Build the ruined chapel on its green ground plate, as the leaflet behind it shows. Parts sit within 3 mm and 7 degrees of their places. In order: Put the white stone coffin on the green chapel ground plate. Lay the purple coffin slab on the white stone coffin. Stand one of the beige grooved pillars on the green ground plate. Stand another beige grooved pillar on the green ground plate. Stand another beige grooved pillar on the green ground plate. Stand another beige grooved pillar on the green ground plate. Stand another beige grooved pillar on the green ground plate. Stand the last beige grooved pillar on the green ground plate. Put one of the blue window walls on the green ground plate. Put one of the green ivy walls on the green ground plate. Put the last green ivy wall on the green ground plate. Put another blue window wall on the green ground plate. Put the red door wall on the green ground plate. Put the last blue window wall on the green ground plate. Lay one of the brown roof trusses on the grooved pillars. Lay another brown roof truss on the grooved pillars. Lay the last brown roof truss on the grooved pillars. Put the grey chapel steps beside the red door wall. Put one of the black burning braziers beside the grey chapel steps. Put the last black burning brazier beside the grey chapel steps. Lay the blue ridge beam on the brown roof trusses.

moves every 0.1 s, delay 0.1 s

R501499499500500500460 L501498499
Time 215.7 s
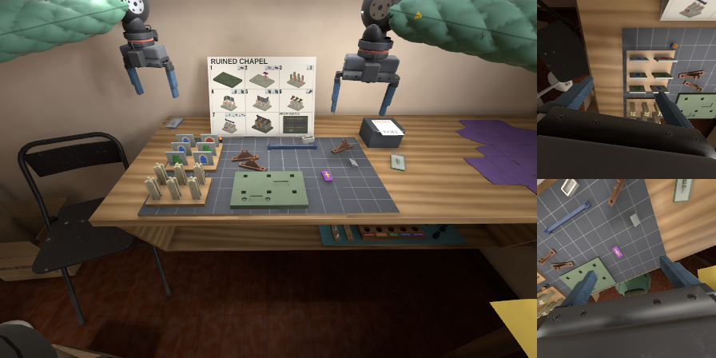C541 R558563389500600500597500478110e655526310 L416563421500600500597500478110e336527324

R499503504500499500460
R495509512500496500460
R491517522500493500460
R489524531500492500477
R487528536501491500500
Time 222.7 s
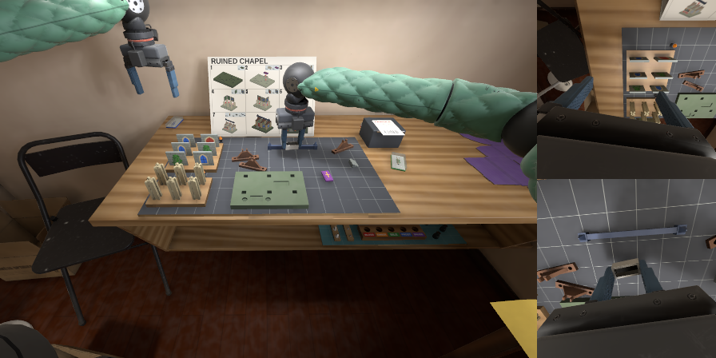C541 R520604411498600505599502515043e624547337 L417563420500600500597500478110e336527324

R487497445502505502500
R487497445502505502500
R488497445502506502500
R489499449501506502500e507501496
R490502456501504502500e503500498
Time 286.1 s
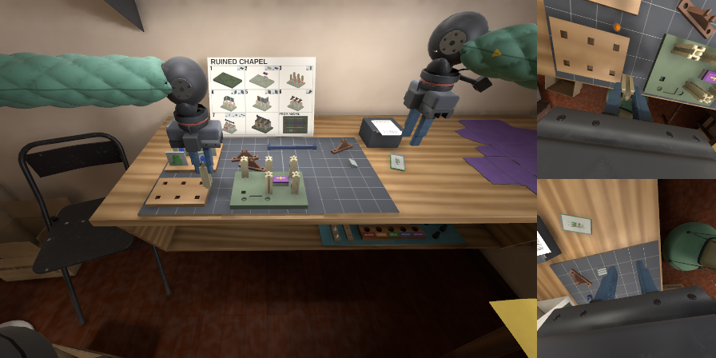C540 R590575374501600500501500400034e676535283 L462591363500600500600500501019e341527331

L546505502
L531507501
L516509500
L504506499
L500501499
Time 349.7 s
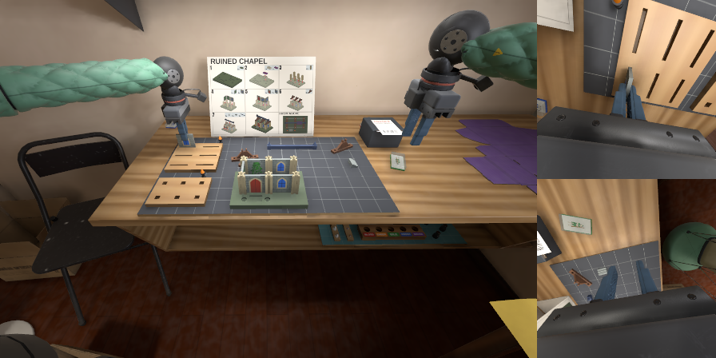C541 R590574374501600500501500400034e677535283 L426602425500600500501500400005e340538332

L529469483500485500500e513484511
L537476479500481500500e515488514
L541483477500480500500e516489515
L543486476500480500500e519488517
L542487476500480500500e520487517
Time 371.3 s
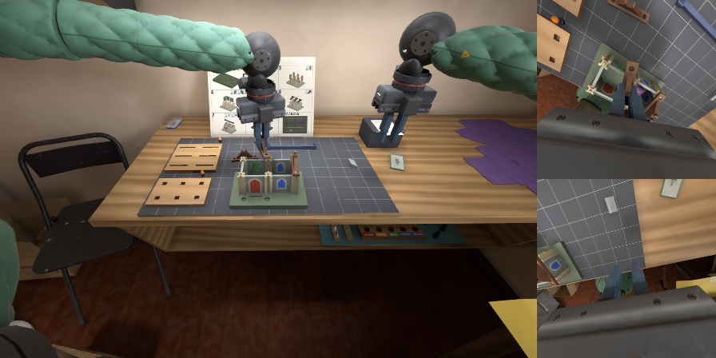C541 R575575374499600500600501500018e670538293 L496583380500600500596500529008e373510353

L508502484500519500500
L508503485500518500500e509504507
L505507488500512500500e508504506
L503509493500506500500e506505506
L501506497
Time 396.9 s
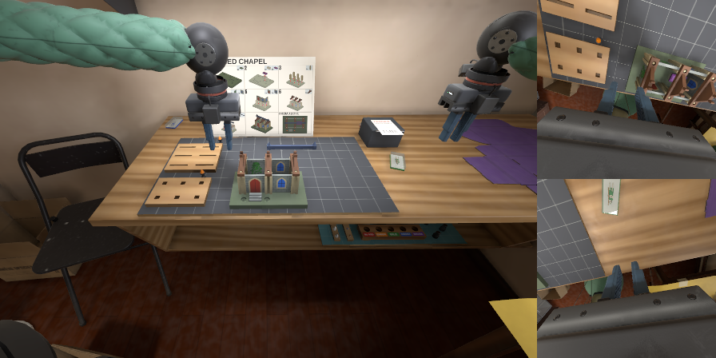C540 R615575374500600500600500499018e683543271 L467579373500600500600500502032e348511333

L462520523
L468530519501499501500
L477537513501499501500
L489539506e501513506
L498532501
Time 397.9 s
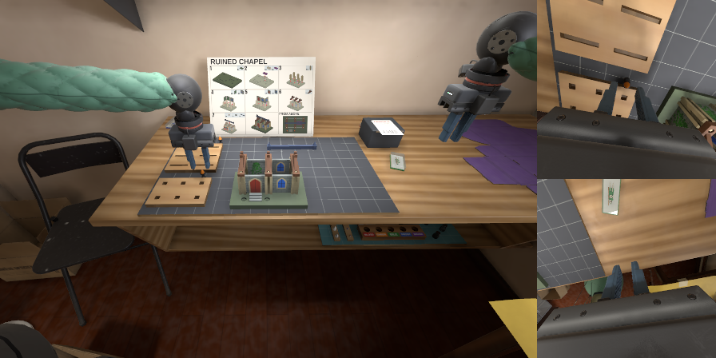C540 R615575374500600500600500499018e683543271 L449604385500600500600500503032e338526328

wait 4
L501498499
hold
hold
hold
L500507498
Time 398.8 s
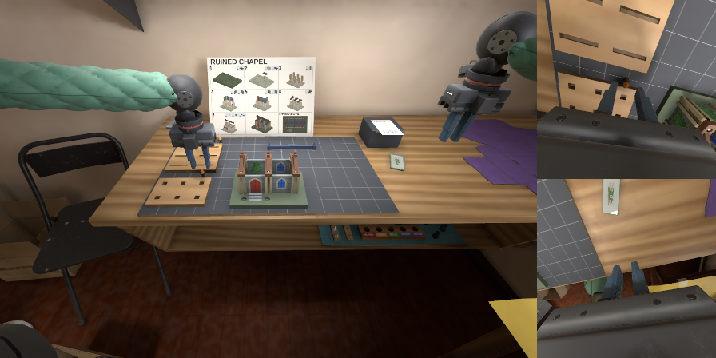C540 R615575374500600500600500499018e683543271 L449604385500600500600500503032e338526328

L500515497
L500516497499500500500
L500511498
L500505499
hold
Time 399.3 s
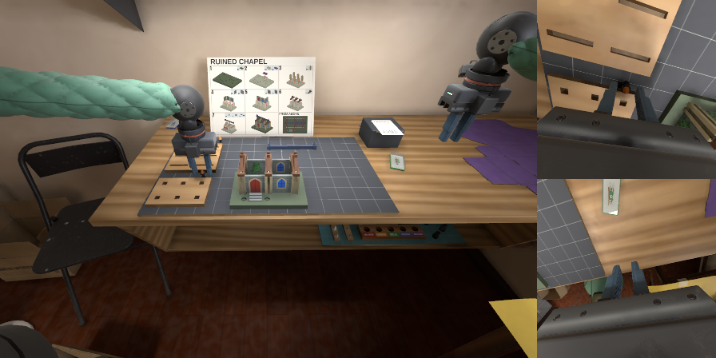C541 R615575374500600500600500499018e684543271 L449610384500600499600500503032e338528329

hold
L500499499501500500468
hold
hold
hold
hold
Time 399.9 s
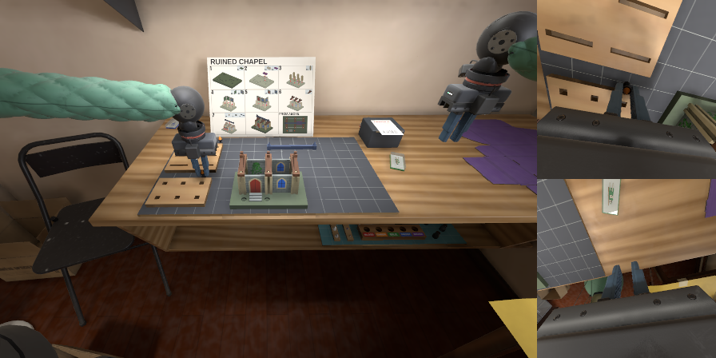C540 R615575374500600500600500499018e683543271 L449610384500600500600500503015e338529329

hold
L501486498e505492503
L505473495
L516464486
L527462478500501500500
L534463473e519477514
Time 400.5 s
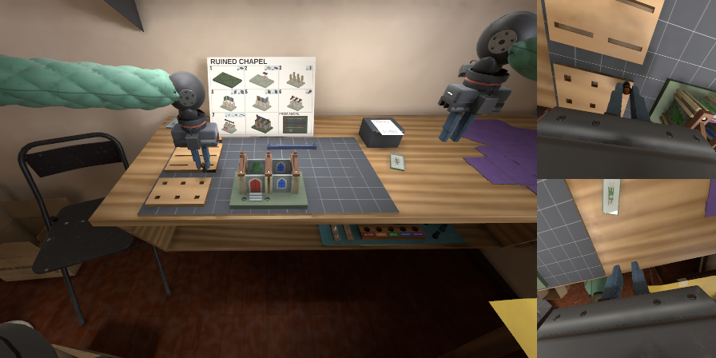C540 R615575374500600500600500499018e684543271 L454600381500600501600500503015e339525329

L536466471499501500500e523474516
L536467470e526473516
L536470470500501500500e527475516
L538476469e530476518
L538488469500501499500e532479520
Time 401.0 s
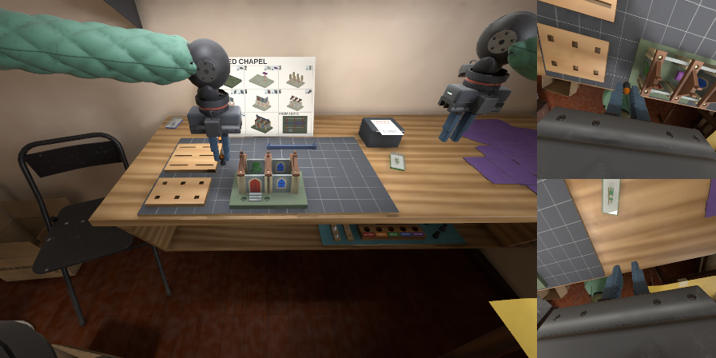C540 R615575374500600500600500499018e683543271 L472583366500600501600500501015e350511335

L529513476
L516537486
L506548494499501500500e514518521
L500545498e510517517
L499534498
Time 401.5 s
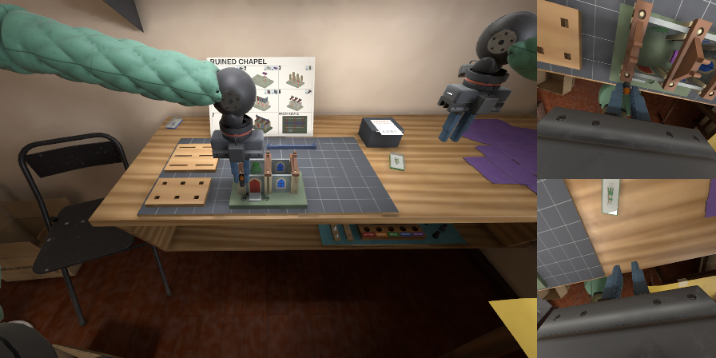C540 R615575374500600500600500499018e683543271 L483596357500600500600500500015e361509344

L499520498
L499508499
hold
hold
hold
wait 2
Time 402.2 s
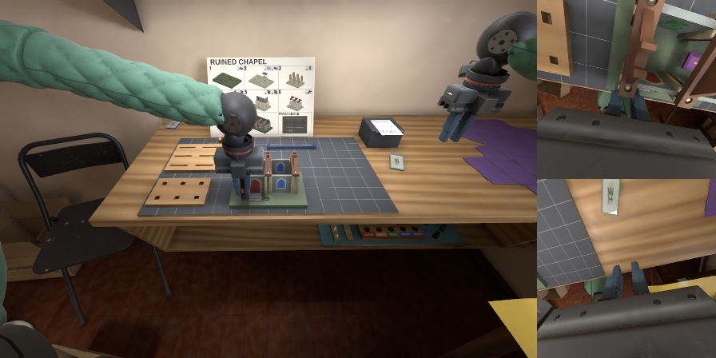C540 R615575374500600500600500499018e683543271 L483605357500600500600500500015e363513347

hold
L499499499
L498499499
hold
L499499499
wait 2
L500501499
L500504499501500499500
L499507499
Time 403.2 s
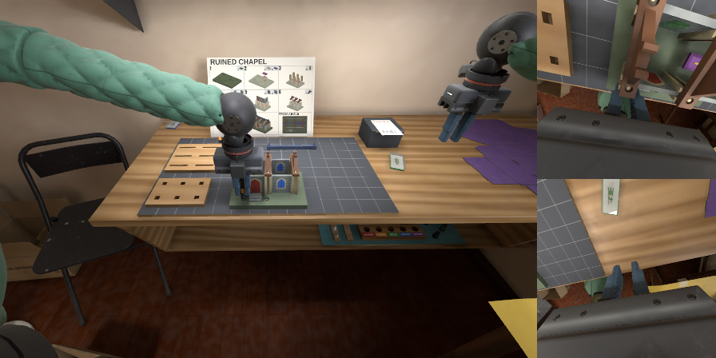C540 R615575374500600500600500499018e683543271 L483605357500600500600500500015e362514347

L499508499
L499505499
hold
hold
L499500499500500500511
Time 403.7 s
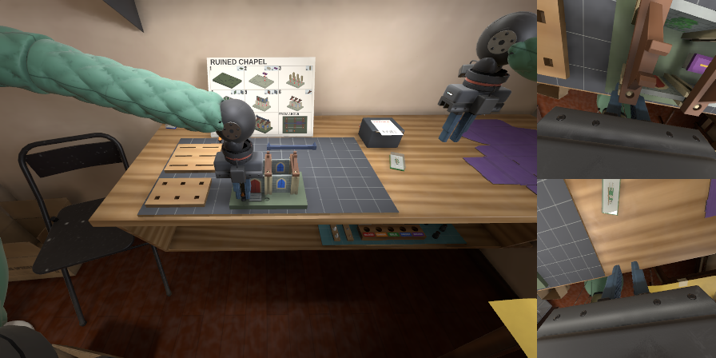C540 R615575374500600500600500499018e683543271 L483608357501600501600499500015e362515348

hold
hold
hold
L500497499
L500487499
L499474499500500500506e500489495
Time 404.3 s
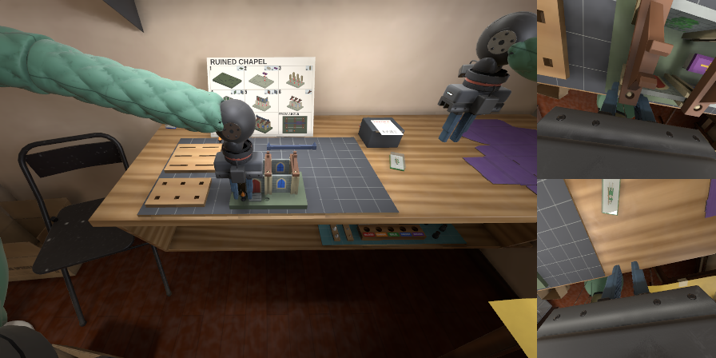C540 R615575374500600500600500499018e683543271 L483608357501600501600499500026e362515348

L499460499e498483491
L499451499e499483490
L499447500e497482489
L498448504e497484489
L492460518e496492492
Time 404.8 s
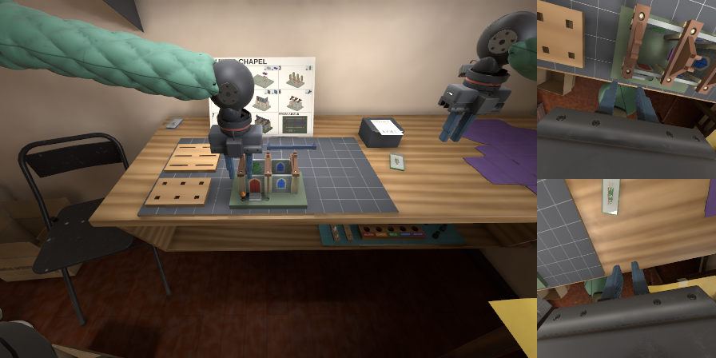C540 R615575374500600500600500499018e683543271 L483588357501600501600499500032e360507342

L486476534500499500500e495502496
L482495544e495510501
L481509548e498515506
L481515547500499500500e500516508
L481516547e502516509
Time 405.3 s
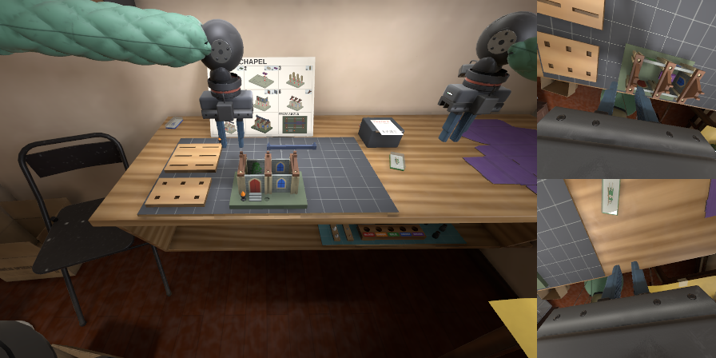C540 R615575374500600500600500499018e683543271 L476578375501600500600499501032e356507339

L482517546e503513509
L481517547
L482516546
L482516546500499500500
L482516547e512509514
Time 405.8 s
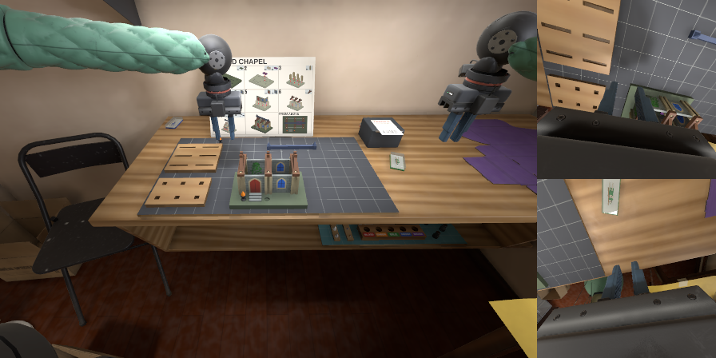C541 R615575374500600500600500499018e683543271 L467587400501600500600499501032e355514341

L482516548501499501500
L482516547
L483516545
L484516541e515511516
L486515536501499500500e515510515
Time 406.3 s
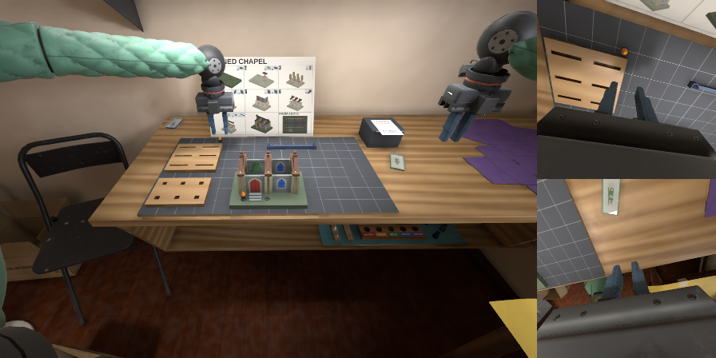C541 R615575374500600500600500499018e683543270 L458596425500600500600500503032e359520347

L492513521e512509512
L497513508e509508509
L500506500e508503507
hold
hold
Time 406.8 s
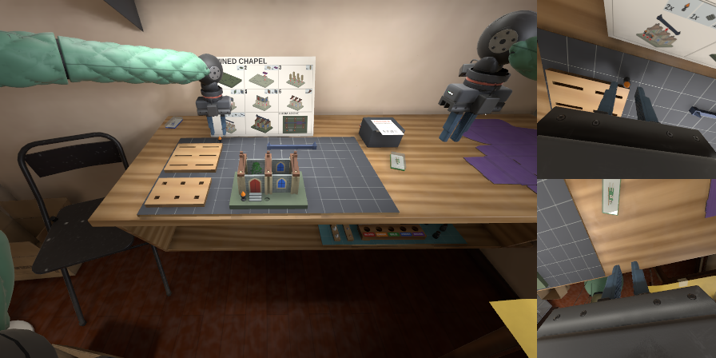C541 R615575374500600500600500499018e683543270 L454604435500600500600500504032e362522350

hold
L500499499
hold
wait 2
L500507499
L500514499
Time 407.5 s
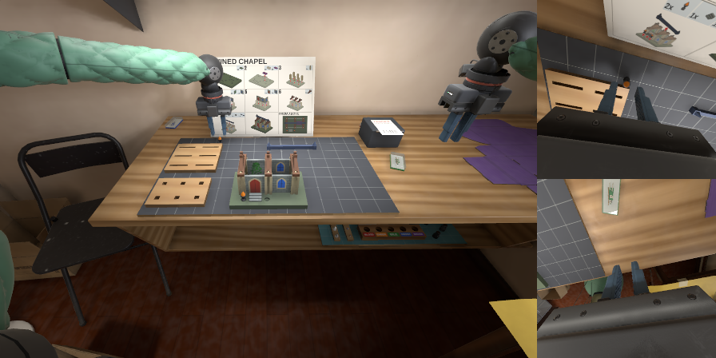C541 R615575374500600500600500499018e683543270 L454604435500600500600500504032e362522350

L500516499499501500500
L500511499
L500505498
hold
hold
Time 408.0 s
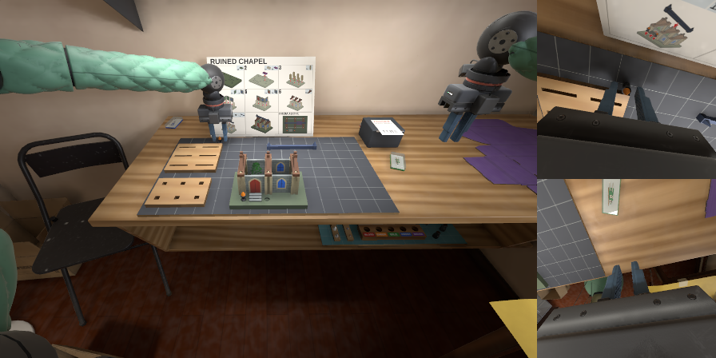C541 R615575374500600500600500499018e683543270 L454610435500600499600500503032e363525351

L499498499500500499468
hold
hold
hold
hold
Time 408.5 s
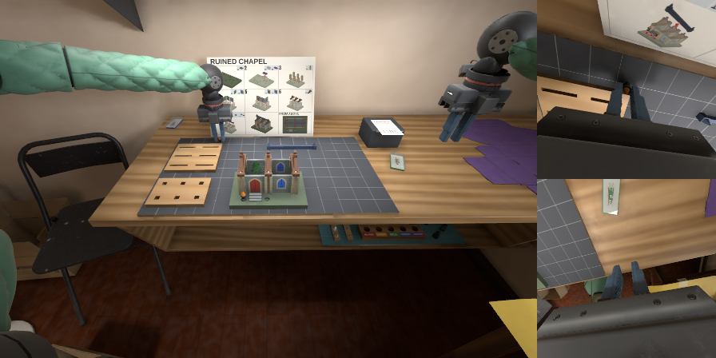C541 R615575374500600500600500499018e683543270 L454610435501600499600499503015e362526351

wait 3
L501485498
L502471495e505491501
L508460485e504484498
L514457474e503482496
L520463463
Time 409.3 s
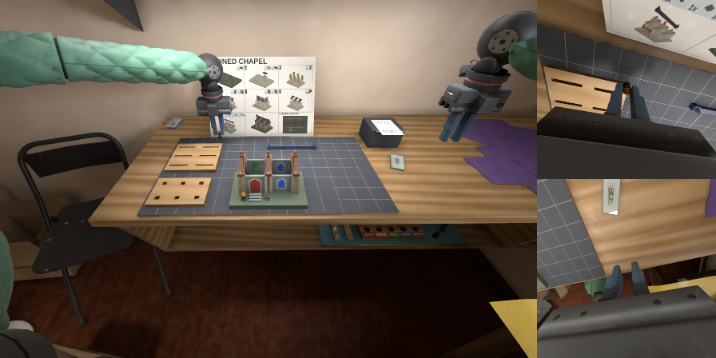C541 R615575374500600500600500499018e684543270 L456601432501600500600499503015e362521349

L524471456
L527478453
L527481452499501500500e507487500
L528482451e509485501
L528480451
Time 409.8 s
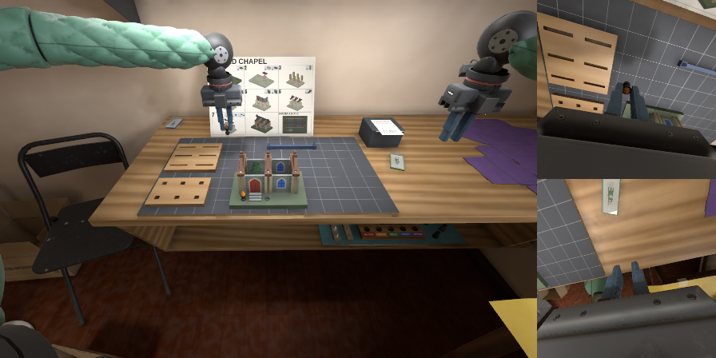C541 R615575374500600500600500499018e683543270 L468586410501600500600499502015e360513345

L527481451
L527482451500501500500e513486503
L527482451e515484504
L528481451e517482504
L527482451
